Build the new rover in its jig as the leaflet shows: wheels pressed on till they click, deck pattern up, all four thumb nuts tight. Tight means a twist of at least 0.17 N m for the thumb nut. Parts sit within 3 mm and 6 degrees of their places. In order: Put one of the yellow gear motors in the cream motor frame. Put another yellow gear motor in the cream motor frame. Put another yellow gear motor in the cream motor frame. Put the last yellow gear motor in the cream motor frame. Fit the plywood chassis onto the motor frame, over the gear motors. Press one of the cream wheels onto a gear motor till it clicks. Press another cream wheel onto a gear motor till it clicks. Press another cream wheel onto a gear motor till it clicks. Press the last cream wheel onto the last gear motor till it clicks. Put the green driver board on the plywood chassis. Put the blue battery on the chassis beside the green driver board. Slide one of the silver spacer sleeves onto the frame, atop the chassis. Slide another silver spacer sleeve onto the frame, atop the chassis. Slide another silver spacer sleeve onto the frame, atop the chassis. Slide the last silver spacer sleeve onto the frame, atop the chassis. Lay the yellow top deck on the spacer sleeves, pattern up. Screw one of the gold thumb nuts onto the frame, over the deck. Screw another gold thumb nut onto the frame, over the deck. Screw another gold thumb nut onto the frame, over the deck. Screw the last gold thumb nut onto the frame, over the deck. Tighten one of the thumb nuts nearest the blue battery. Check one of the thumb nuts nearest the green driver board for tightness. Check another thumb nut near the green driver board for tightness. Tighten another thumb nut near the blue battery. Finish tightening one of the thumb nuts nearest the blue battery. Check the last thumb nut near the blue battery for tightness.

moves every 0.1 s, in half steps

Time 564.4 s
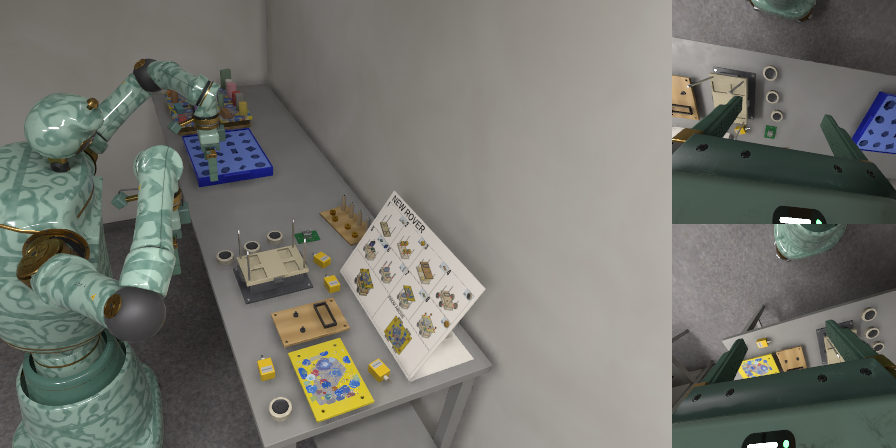C536 R423678453499600500467500594110e429652388 L424678547499600500466500594110e374633597

L498498499
R498494499 L498494499
R496484498e493482497 L498484499e490476493
R495470498501500498500e485464495 L496470498501500498500e483456490
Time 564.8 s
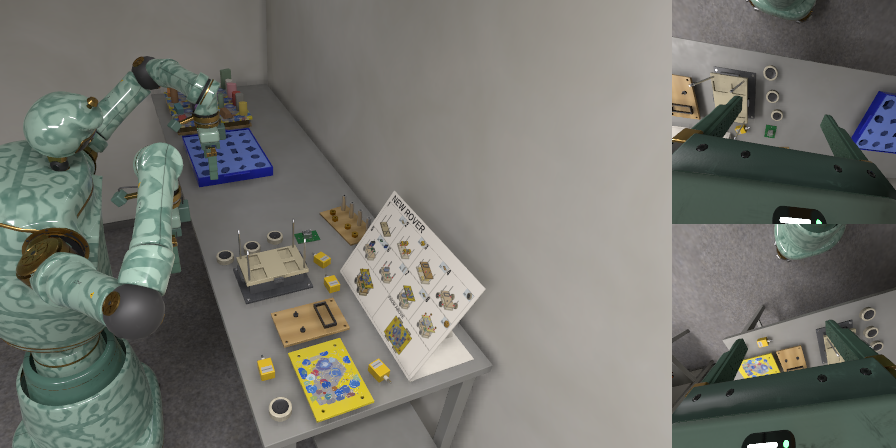C536 R423676453499600500467500594110e429650387 L424676547500600500466500594110e373631597

R495458498e483452494 L495456498e482446487
R496450498e482444496 L495448498e482442485
R500442500e481440498 L497442501e481438483
R500444500e483442499 L500444500e483442484
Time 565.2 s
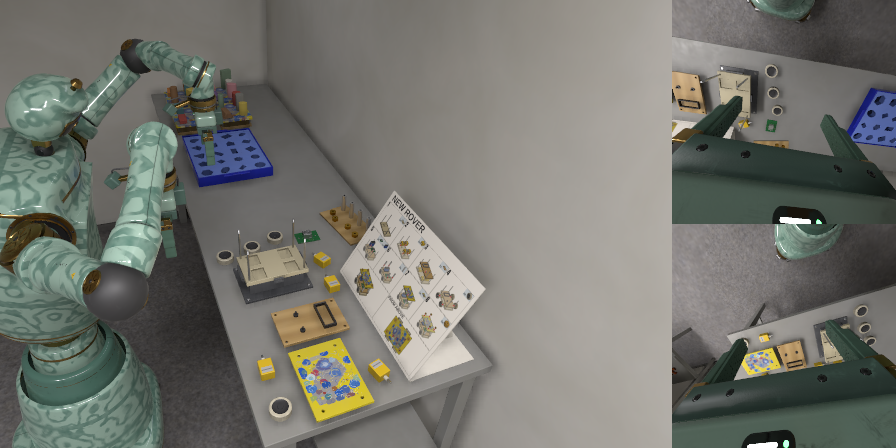C536 R422664452500600500467500594110e425639386 L424664547500600501466499594110e369618593

R497452501e485448500 L500452500e488452488
R498456499e486452498 L500456500e490456489
R500460500e487456499 L500462500e491460491
R500460500e489456499 L500460500e491458491
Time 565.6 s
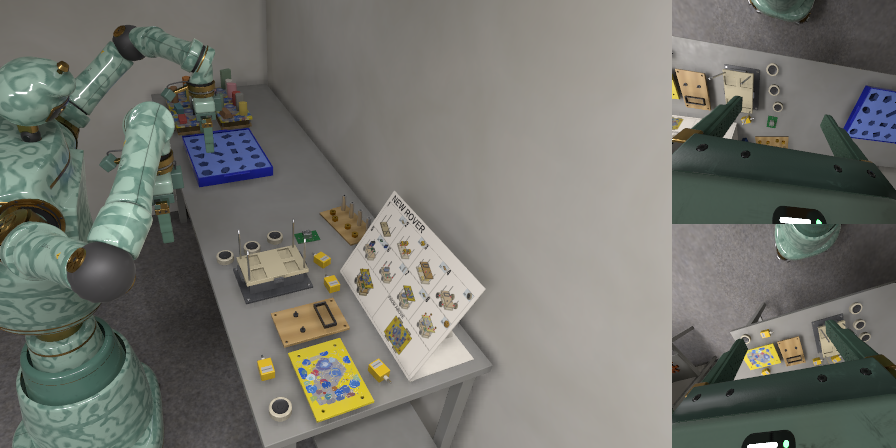C536 R422655452500600500467500594110e422628386 L424656546500600501466499594110e367608591

R500458500e489452499 L500456500e491456491
R500456500e487450499 L498456499e492454490
R500456500e487450499 L500458500e493456490
R500456500e489452499 L500458500e493458490
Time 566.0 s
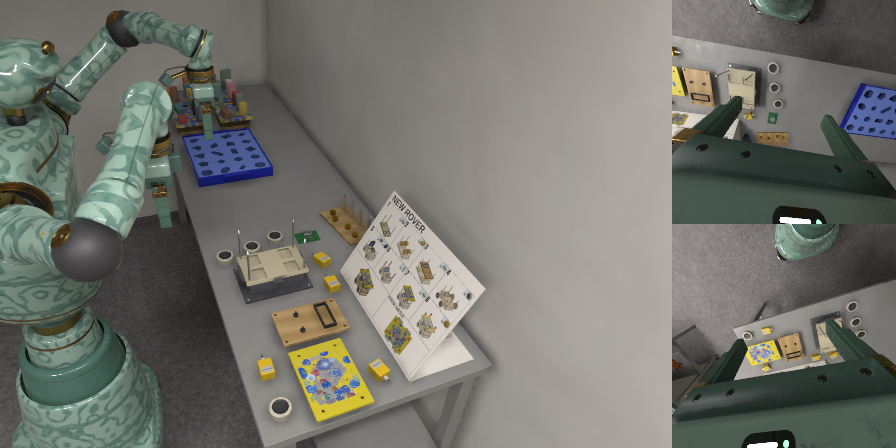C536 R422647452499600500466500594110e419618386 L424647547500600501466499594110e365599588

R500460500e489454499 L500460500e495460491
R500466500e491458500 L500466500e496462494
R502474501e494462499 L502474501e497468497
R502488501500500500500e496478500 L502490501499500502500e501484498
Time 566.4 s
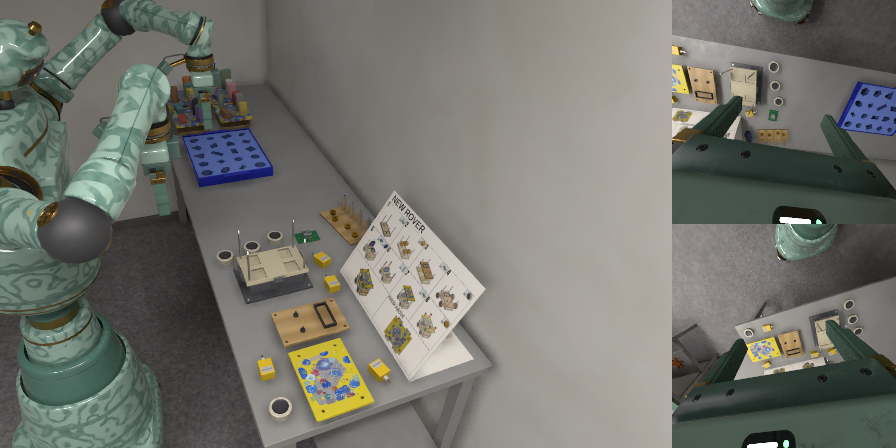C536 R423640453499600500467500594110e417609385 L424640547500600501466499594110e364591587

hold
L500500500500500500500
R500498500500500500500
hold
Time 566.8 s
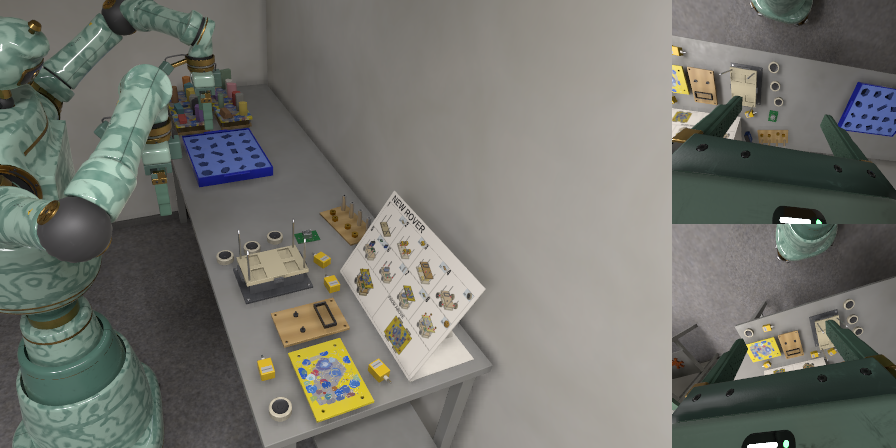C536 R423640453499600500467500594110e417608385 L424640547499600500466499594110e365590587

L497496501
hold
R497498501501500503500
R496500505503502503500
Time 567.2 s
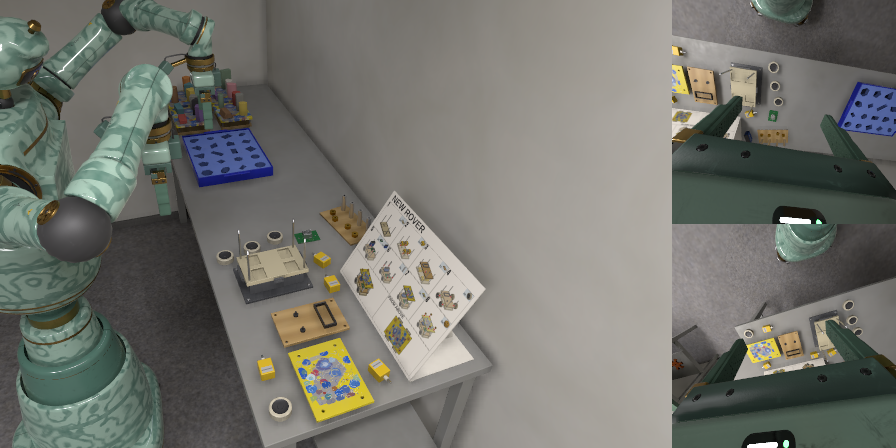C536 R423640453498600501467499594110e417608385 L424640547499600500466499594110e365590587

R494502508506504507500e500502500
R492502512507504510500e498498499
R492502518510506511500e498498499
R490502522513508515500e501504498
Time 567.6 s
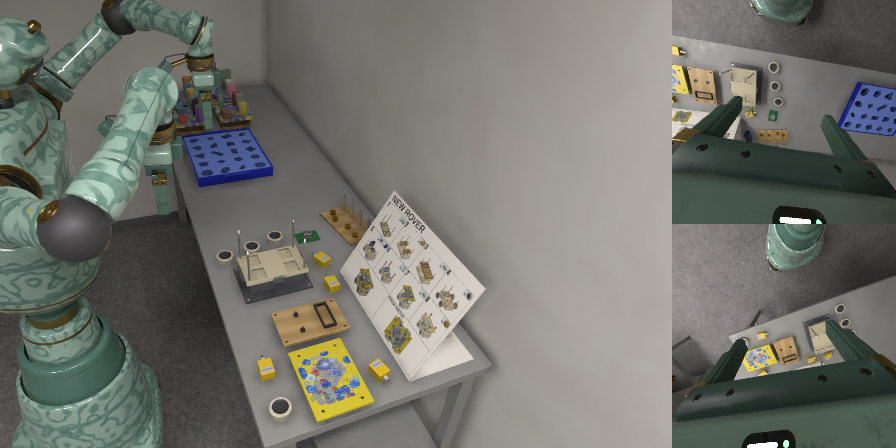C536 R422641455492600505470493595110e417608385 L424640547499600500466499594110e365590587

R488502525516512518500e501506498
R486498531519514522500e499504497
R486496535521516527500e500508496
R485490542522520530500e500506496
